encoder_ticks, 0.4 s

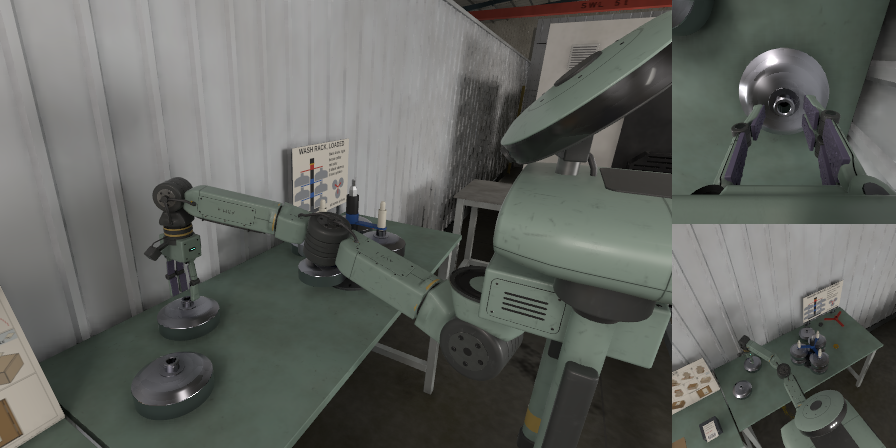R joints 12 105 -91 39 -80 101 -62, 900 98 97, 0 0 -100, 100 0 0, 48. Torso joints 601. Base. Camera 164 604 568, 49 -81 -33, -85 -52 2
2181,3248,1014,2489,1140,3202,1343,48,601,0,0,2048

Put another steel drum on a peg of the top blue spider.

2201,3230,1012,2531,1137,3179,1362,48,601,0,0,2048
